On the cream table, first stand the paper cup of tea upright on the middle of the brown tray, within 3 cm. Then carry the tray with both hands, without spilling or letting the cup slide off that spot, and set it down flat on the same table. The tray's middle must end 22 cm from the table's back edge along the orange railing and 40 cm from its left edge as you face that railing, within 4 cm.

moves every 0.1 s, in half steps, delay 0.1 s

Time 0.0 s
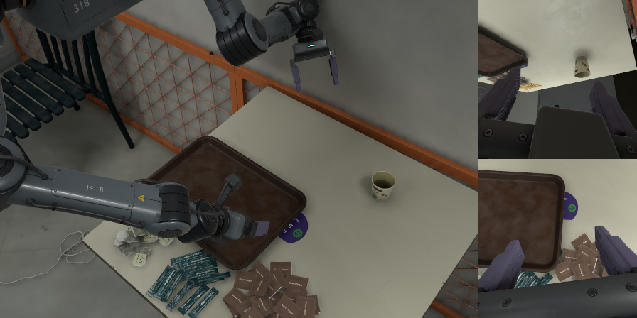C548 R490730409540576552586489450094e400633367 L542733521515577438599487508094e493663484

hold
B498500495
B494499482
B488499465
B482499450
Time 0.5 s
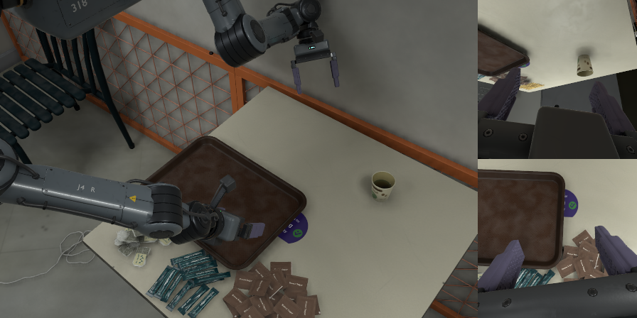C548 R486730407542576550584489447094e396633368 L542733517513577438599487504094e492663483

B478499441
B477499437
B478500438
B480500445
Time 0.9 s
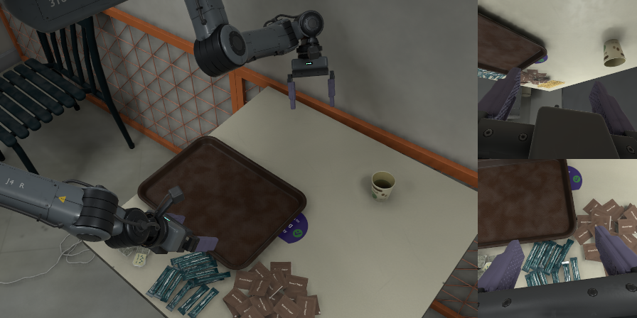C548 R460730401550576542573489432094e367633379 L536733499501577437598487486094e481663475

B484499456
B490499472
B497500489
hold
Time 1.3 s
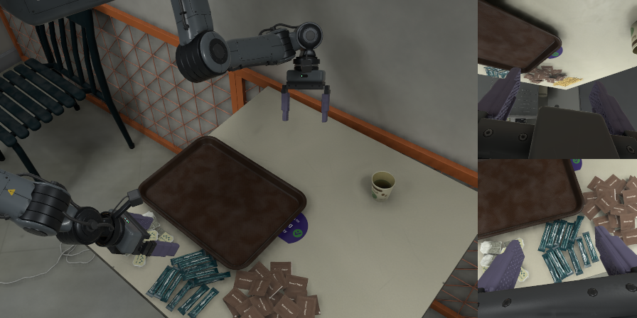C548 R444730400554576536565489424094e346633391 L530733489494577437596487475094e472663471

hold
hold
hold
hold
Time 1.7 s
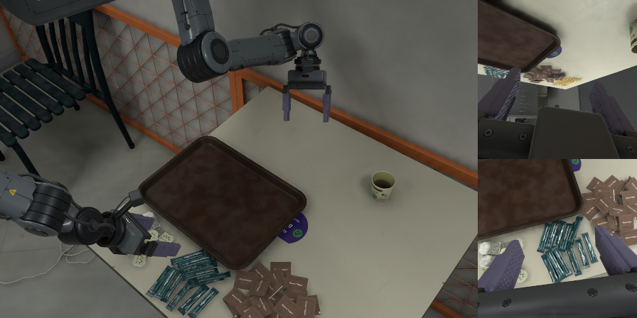C548 R444730400554576536565489424094e346633391 L531733488494577437596487475094e472663470

hold
R499502504500504500460 L504502499501504496500
R501506508502510502460 L509506495503512492500
R499514516501516504460 L516510491504522487500
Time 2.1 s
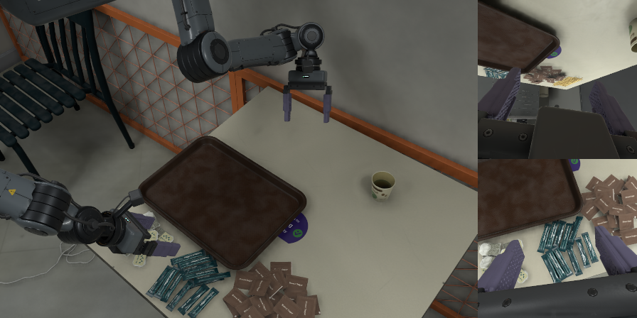C548 R444730401555576534563490423094e345634391 L532733488494578437595485472094e472663471

R499520526501524504500 L524514488506532479500
R498526532503532505500 L531518485509540473500
R500526535503536507460 L536520482511544470500
R498528536503536507470 L540522481510546467500
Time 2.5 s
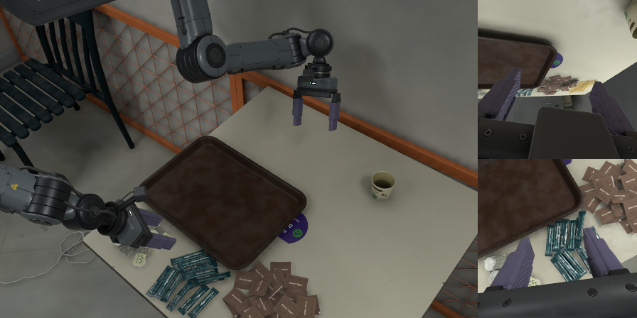C548 R444735406558578524546493411059e341638393 L537737485492583444580473447094e470668476

R498528536503538507500 L542522481510548467500
R498528536503538507500 L542520481510548467500
R498528536503538507500 L542520481510548467500
R497530538503538507500 L542520481510548467500
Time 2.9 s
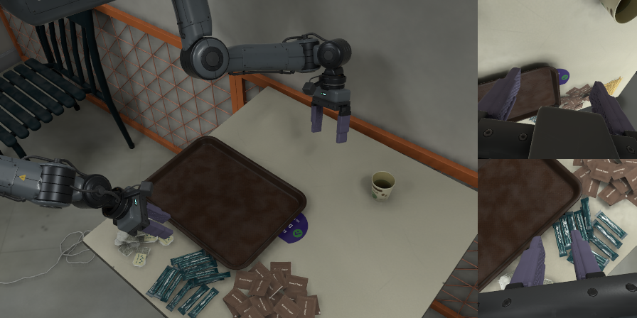C548 R444741414558581509519498402036e338646397 L547742480494589454546462420094e470677489

R497530538503536507500 L542520481510548467500
R496530536503536507500 L542520479510548467500
R496528536503538507500 L544520479508548467500
R495528538503538507500 L544520479507548469500
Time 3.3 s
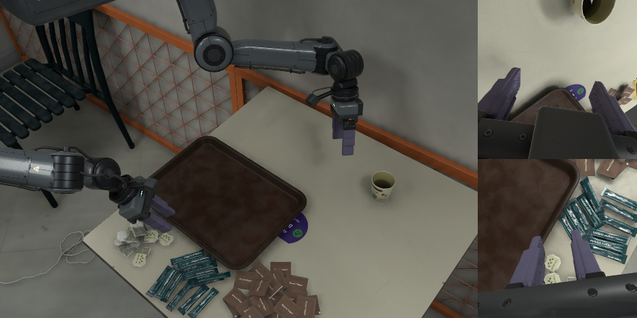C548 R443748423555584495490500401036e339654403 L556746475501593463503463407094e473684508

R495530538503538507500 L544518479510548467500
R495530538503538507500 L545516477510548467500
R493528537503536509500 L545518477508548467500
R493528537503536509500 L547518478508548467500
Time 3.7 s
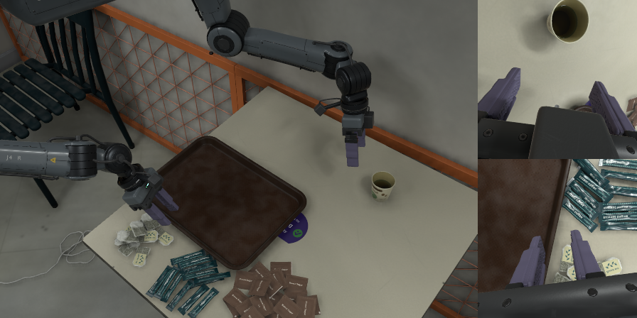C548 R441755431546587482461501408036e342663410 L565751471510594469461475412094e483685524

R493528537503536507500 L546516480508548467500
R494526533501534506500 L542512479507542469500
R495520528501528504500 L536510482506534475500
R497514520502518502500 L527504486505524483500
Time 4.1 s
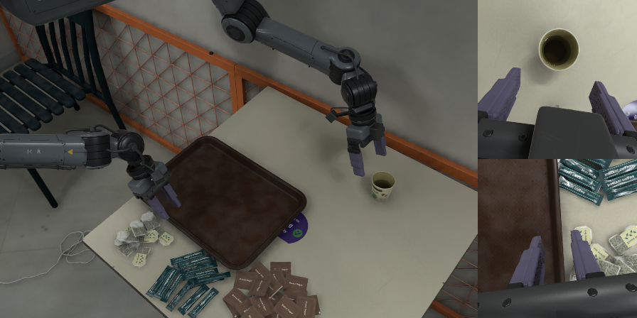C548 R440760439536589472438500421036e346671419 L573756466521593470429493430094e493681532

R498510510502510502500 L516500493502514488500
R499504504500506502500 L507500495
L502500498500502498500
hold
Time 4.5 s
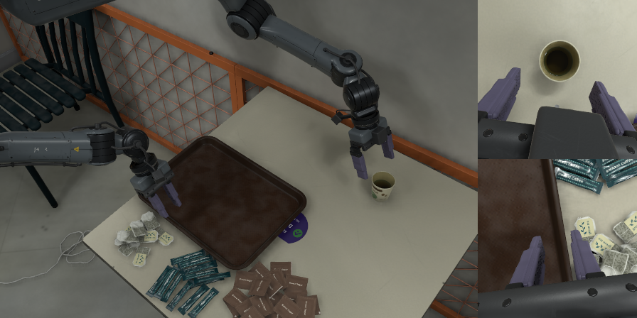C548 R440762441532590470432500427036e348674423 L576756465525592469422500437094e497680533

hold
L503508496
L508520491500500500476
L513534482
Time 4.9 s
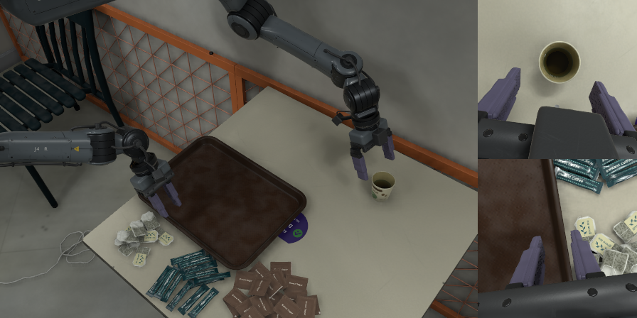C548 R440762441532590470432500426036e348674423 L577757465525592470422500437094e497679533

L519546475
L519554471
L519552475
L513538482
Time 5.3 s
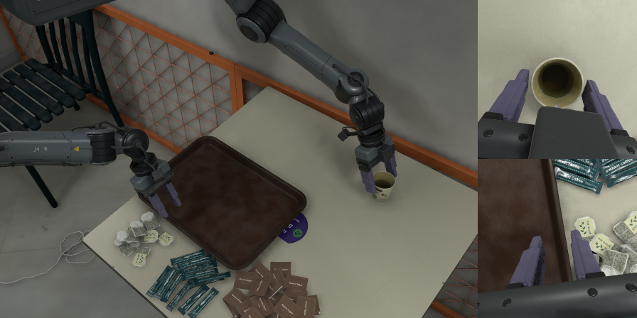C548 R440762441532590470432500426036e348674423 L581768459525592469422500437070e503676523

L508522489
L503512496
hold
L500500500
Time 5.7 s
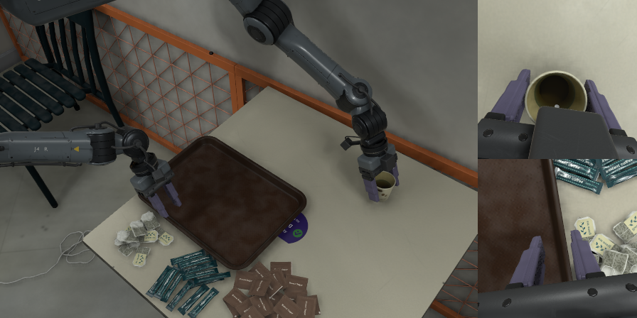C548 R440762441532590470432500426036e348674423 L582773457525592469422500437070e508671515

hold
L500500500500500500497
hold
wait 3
L500500500500500500497
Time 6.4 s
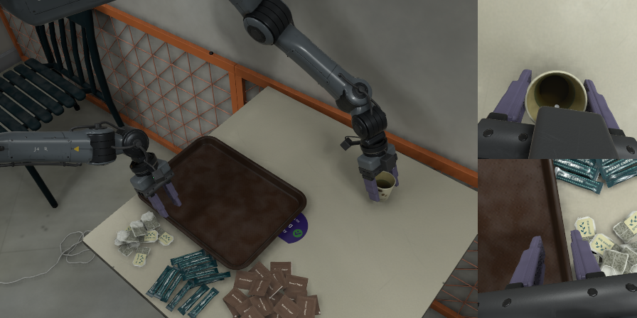C548 R440762441532590470432500426036e348674423 L582773457525592469422500437067e508671515

hold
L500500500500500500497
hold
L500500500500500500497
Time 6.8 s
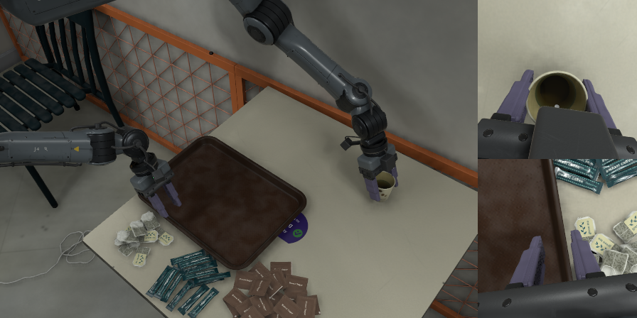C548 R440762441532590470432500426036e348674423 L582773457525592469422500437062e508671515

hold
L500500500500500500497
L500500500500500500497
L500500500500500500497
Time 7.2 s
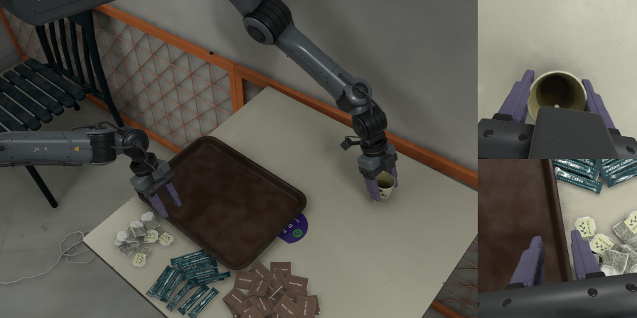C548 R440762441532590470432500426036e348674423 L582773457525592469422500437060e508671515

L500500500500500500497
L500500500500500500497
L500500500500500500497
L500498500500500500497
L500498500500500500497
L500500500500500500497
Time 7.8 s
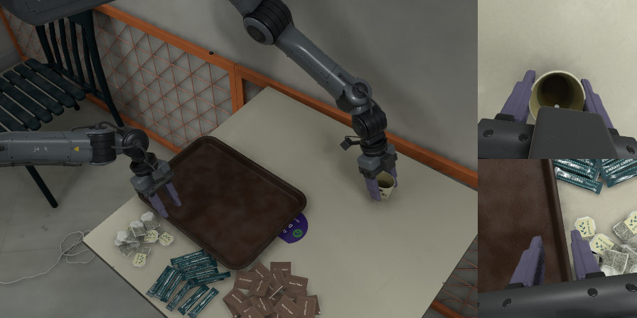C548 R440762441532590470432500426036e348674423 L582773457525592469422500437057e508671515

L500498498500500500497
L502488498
L500474500500500500497
L500454502
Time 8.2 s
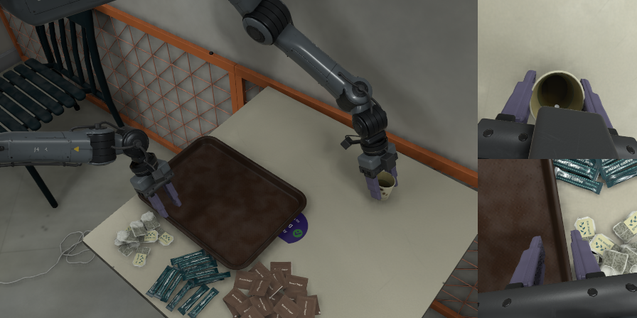C548 R440762441532590470432500426036e348674423 L582772457525592470422500437056e507672516

L500442502500500500497
L502450500
L502468498498500500497
L500486498
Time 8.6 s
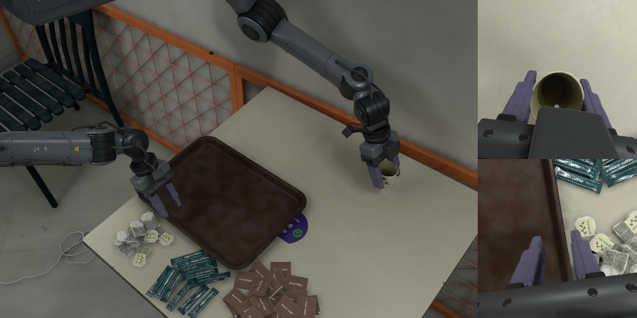C548 R440762441532590470432500426036e348674423 L582760457525592469422500437055e504675523

L500496500500500502497
hold
L502498498500500500497
L498500500
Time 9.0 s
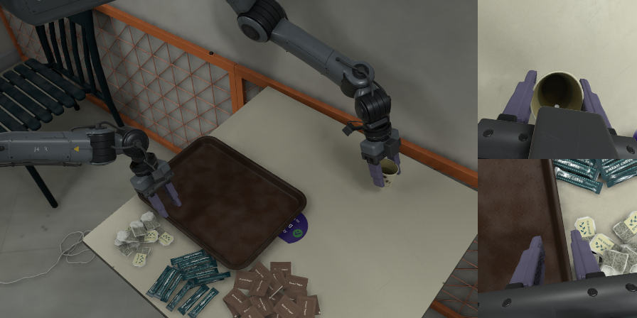C548 R440762441532590470432500426036e348674423 L582759457525592469422500437054e504675524

L490500500500502500497
L482500501
L465502502500506500500
L445502501500510500497
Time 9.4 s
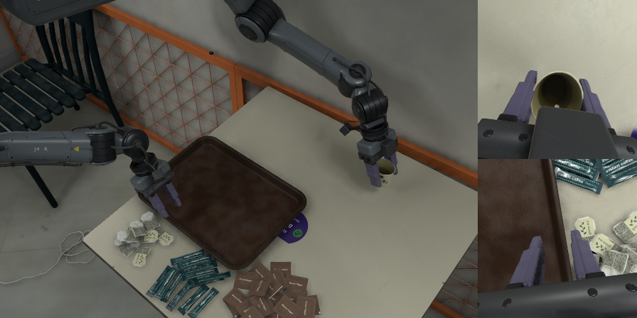C548 R440762441532590470432500426036e348674423 L580759457524592469421500438053e502676525

L425502501500512500500
L413502501500514500500
L402504501500518500500
L398502500500518500497
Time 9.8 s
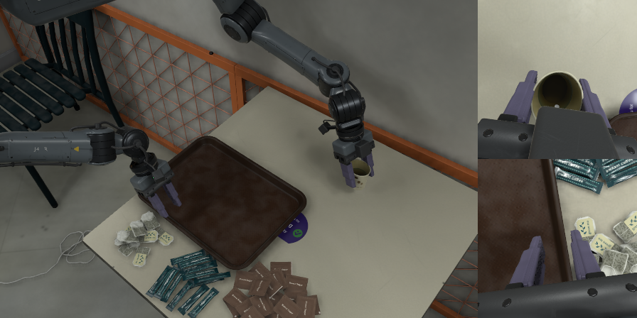C548 R440762441532590470432500426036e348674423 L565759457522592467416500445053e493682533

L398502502500518500500
L400502503500518500500
L398504500500518502500
L398502500500518502500
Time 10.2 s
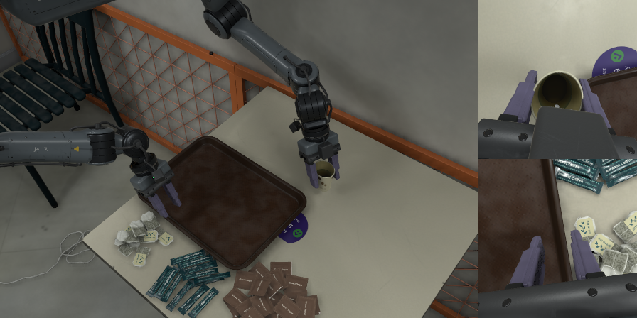C548 R440762441532590470432500426036e348674423 L539760458516592464409500459052e481685544

L398502500500518500500
L398502502500518500500
L398502502500518500500
L398502502500518500497
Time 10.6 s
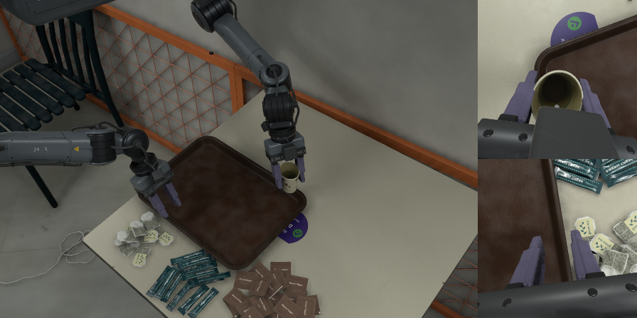C548 R440762441532590470432500426036e348674423 L516760458511592462404500472052e471685552

L398504502500518502500
L400504503498518502500
L400502503498518500500
L400504503500516500500
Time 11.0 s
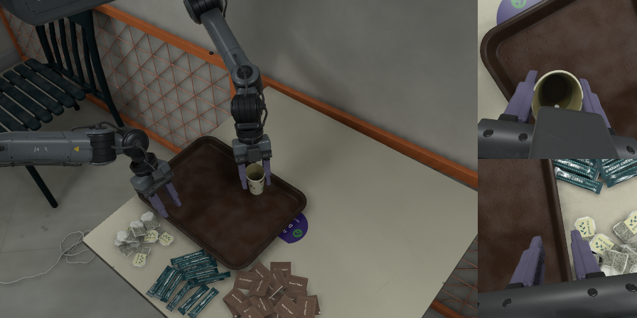C548 R440762441532590470432500426036e348674423 L493761458505592460401500486052e465683560

L410512503500514500500
L425520501500514500500
L443528502500510500500
L461534501500506500500
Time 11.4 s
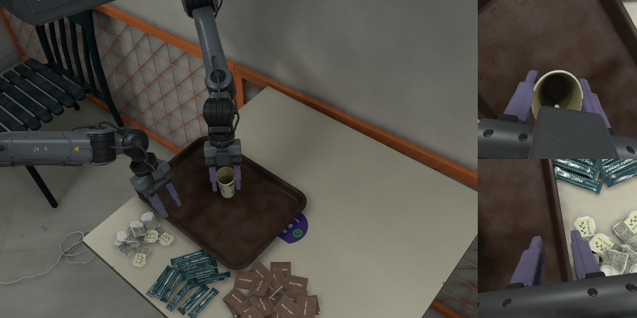C548 R440762441532590470432500426036e348674423 L474764459501592460400500497052e462682564

L478534500500504500500
L492528499
L498520500
L500512500
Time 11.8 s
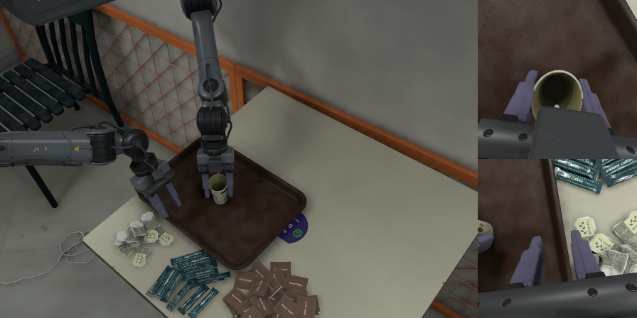C548 R440762441532590470432500426036e348674423 L470770459500592460400500499052e462683562

hold
hold
hold
L500502500500500500530
